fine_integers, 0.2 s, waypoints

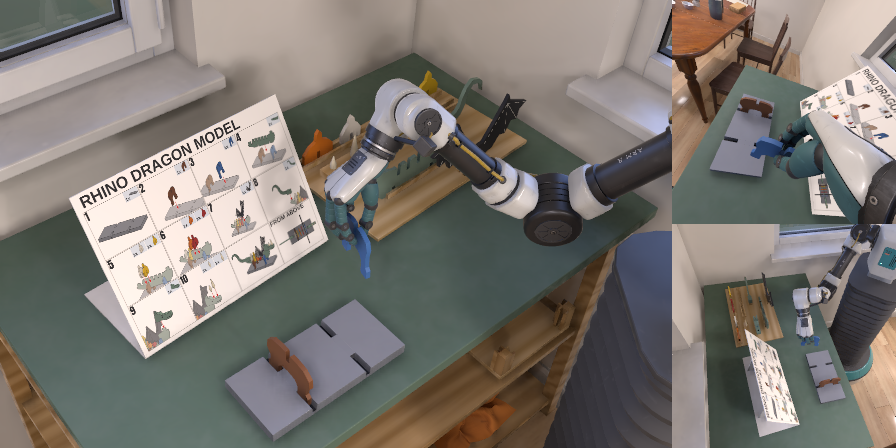R 547 -186 190, -12 23 -97, 89 45 -1, 5, tips 15 37 125, 23 57 125, 6 58 125, -10 41 63, -21 39 57. Base. Camera 600 784 1152, -1 -72 -70, -100 -1 3
54709,-18595,19047,-15325,-24761,-1900,533,1491,3709,12476,2343,5732,12530,645,5753,12515,-950,4106,6318,-2124,3899,5746,0,0,0

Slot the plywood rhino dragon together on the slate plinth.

55741,-13812,16777,-13737,-25593,-1820,0,1520,4049,12381,2308,5552,12471,634,5584,12444,-953,4113,6298,-2108,3898,5743,-2,1,-1
